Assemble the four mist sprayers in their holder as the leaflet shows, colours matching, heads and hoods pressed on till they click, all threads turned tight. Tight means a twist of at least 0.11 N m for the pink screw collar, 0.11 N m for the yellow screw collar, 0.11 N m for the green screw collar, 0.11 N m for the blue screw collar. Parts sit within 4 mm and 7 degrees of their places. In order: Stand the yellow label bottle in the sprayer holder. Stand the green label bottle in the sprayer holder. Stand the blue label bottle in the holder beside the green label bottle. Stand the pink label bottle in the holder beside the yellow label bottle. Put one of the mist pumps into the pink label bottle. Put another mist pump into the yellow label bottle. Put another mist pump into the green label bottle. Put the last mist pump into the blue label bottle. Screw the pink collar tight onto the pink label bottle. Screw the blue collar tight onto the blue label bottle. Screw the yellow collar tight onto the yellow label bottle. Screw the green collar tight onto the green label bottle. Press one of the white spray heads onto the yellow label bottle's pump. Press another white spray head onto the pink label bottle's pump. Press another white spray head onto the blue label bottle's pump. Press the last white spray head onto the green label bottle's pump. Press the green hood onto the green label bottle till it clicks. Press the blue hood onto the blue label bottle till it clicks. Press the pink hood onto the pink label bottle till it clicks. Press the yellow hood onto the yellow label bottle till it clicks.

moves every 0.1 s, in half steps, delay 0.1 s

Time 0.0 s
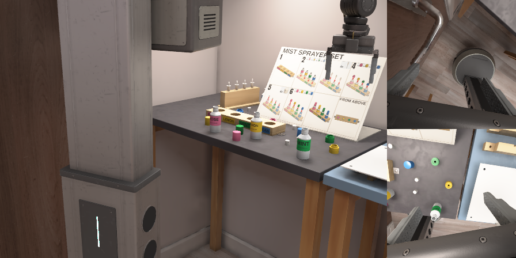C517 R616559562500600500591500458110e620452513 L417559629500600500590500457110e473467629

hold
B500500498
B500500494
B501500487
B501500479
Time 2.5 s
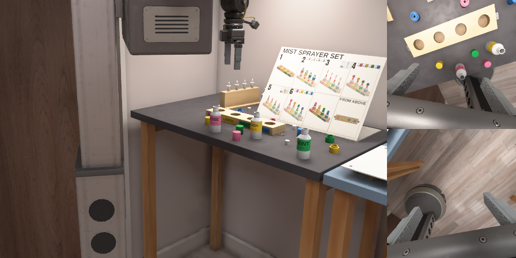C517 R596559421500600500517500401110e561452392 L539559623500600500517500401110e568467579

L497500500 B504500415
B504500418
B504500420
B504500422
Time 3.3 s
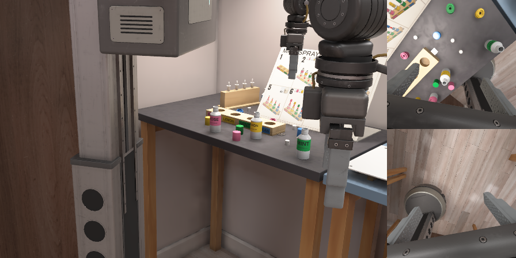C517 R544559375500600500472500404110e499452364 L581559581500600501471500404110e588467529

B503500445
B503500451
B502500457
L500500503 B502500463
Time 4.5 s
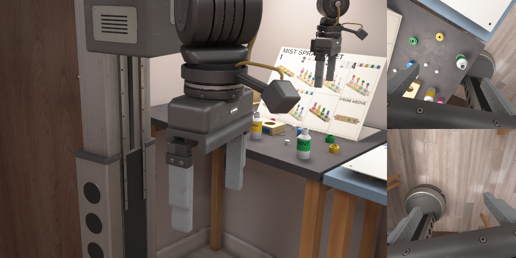C517 R507559362500600500448500414110e457452363 L595559553500600501448500415110e588467497

B455500503
B445500503
L493498505 B439500502
B436500502
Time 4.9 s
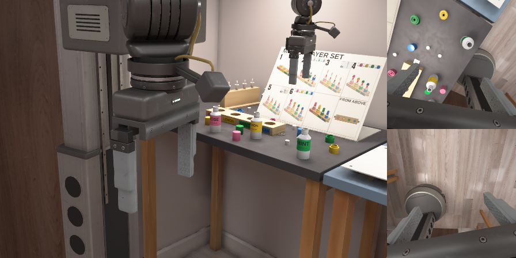C517 R489559373500600500449500414110e442452372 L576559564500600501448500414110e573467506

B435500501
B439500501
B445500501
B454500501
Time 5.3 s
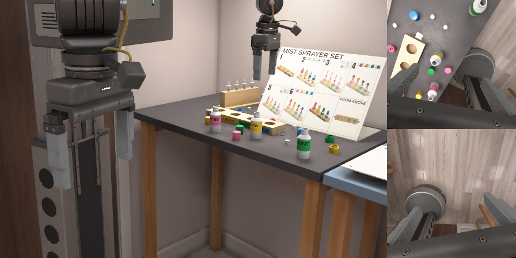C517 R467559387500600500449500414110e420452386 L554559578500600500449500414110e550467520

B465500500
B479500500
hold
hold
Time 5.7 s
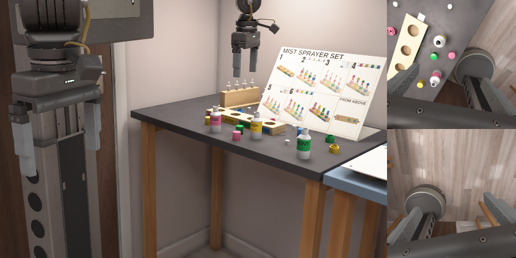C517 R456558394501600500449500414110e407452394 L542559585501600500449500414110e537467529

hold
hold
hold
hold
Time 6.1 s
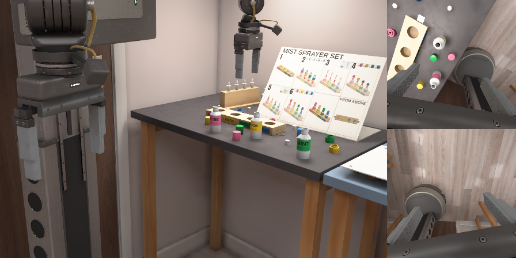C517 R457559393500600500449500414110e407452394 L544559584500600501449500414110e537467529

hold
hold
hold
hold
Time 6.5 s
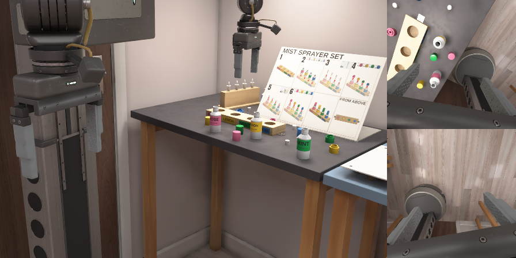C517 R457559393500600500449500414110e407452394 L543559584500600500449500414110e537467528

hold
L506516508500500500460e513502516
L520536514500502500460e525506526
L536566522500502500460e542518543
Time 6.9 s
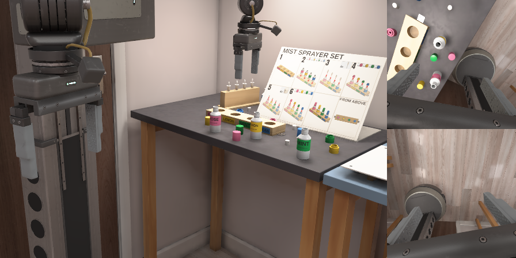C517 R456559393500600500449500414110e407452394 L544561585500600500449500414110e538467529

L548586530500504500460e550546550
L548602530500504500460e546576544
L538602527500504500500
L521584515
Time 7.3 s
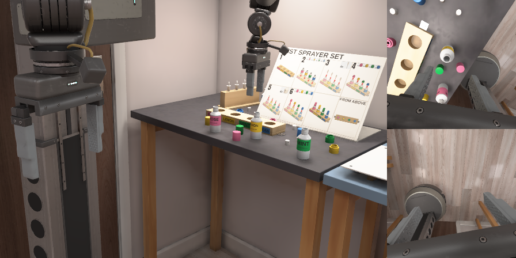C517 R457559393500600500449500414110e407452394 L552577590499600500446500416057e546475537

L509560508500502497500
L502530501
L500512500
L500500500500500500500
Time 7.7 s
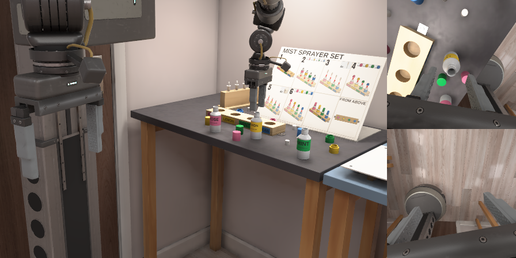C517 R457559393500600500449500414110e407452394 L554588591500600500445500416053e549487540

L500500500
hold
L500508500
L500524500
L499544502
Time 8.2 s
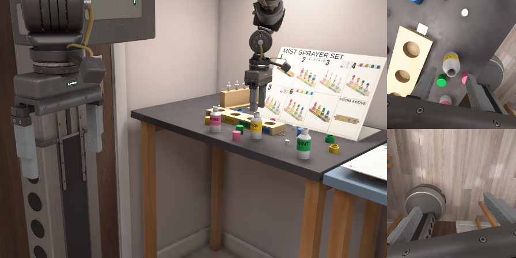C517 R457559393500600500449500414110e407452394 L554589591500600500445500416053e549487540

L499558502
L499560502
L502550501
L500534500500500500460
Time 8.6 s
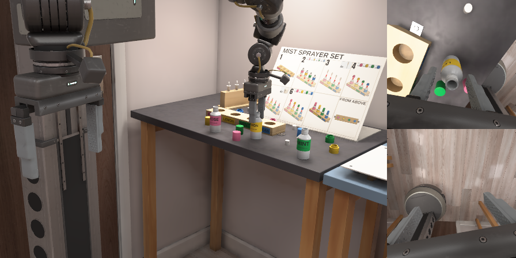C517 R457559393500600500449500414110e407452394 L554599591500600500445500416053e549496540

L500518500500500500460
L500504500500500500460
L500500500500500500463
hold
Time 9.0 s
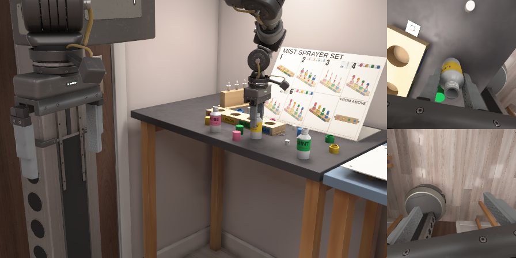C517 R457559393500600500449500414110e407452394 L554603591500600500446500416036e548499541

hold
L500490503
L498470506
L494454526
L485446558
L477454593500500500500
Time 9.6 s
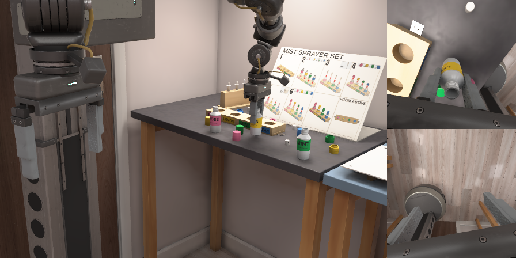C517 R457559393500600500449500414110e407452394 L554598593500600500445500416036e549496542

L470466616
L467480626
L467490629
L468496625
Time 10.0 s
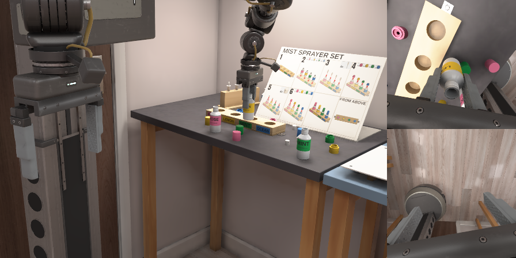C517 R457559393500600500449500414110e407452394 L549591613500600500445500416036e559494560

L469502618
L474506599
L482514571
L489514541
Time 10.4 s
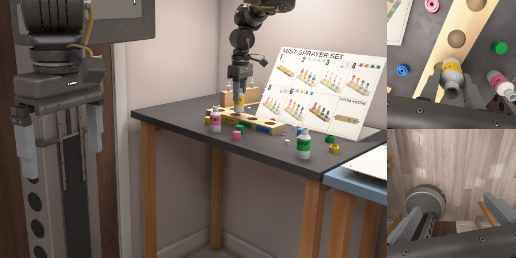C517 R457559393500600500449500414110e407452394 L543591635500600500445499416036e565497585

L496510515
L499502502
hold
hold
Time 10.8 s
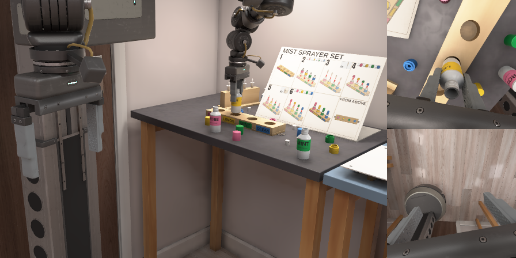C517 R457559393500600500449500414110e407452394 L542593640500600500445500416036e565499590

L499518502
L497534500
L497542500
L500536500
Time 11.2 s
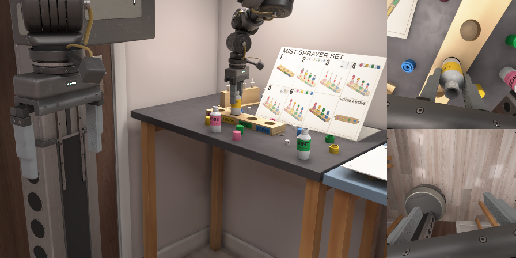C517 R456559393500600500449500414110e407452394 L541596640500600500445500416036e565502590

L500522500
hold
hold
hold
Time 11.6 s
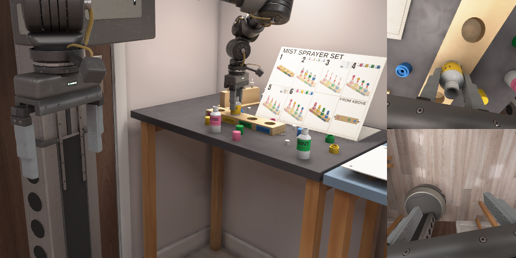C517 R457559393500600500449500414110e407452394 L541600640500600500445500416036e564505590

hold
L500500500500500500517
hold
hold
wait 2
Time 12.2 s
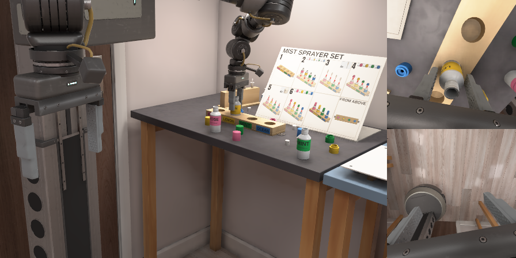C517 R457559393500600500449500414110e407452394 L541600640500600500445500416053e564505590

hold
L500488500
L500468500
L500446500e509450505
L500434500e512420513
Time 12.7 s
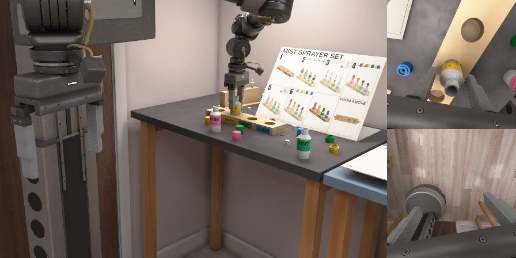C517 R457559393500600500449500414110e407452394 L541598640500600500445500416053e564503590

L505438488500502500500e509414505
L512456471500504500500
L526472441500510500500
L539484410500516500500
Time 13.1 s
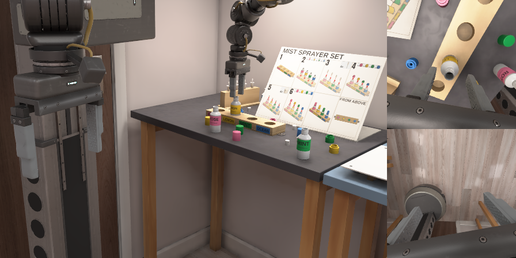C517 R456559393500600500449500414110e407452394 L542587638500600500444500417053e566489590

L551488383500520500500
L556492372500524500500e465484353
L557494370500528500500e452494352
L557498370500530500500e444494364
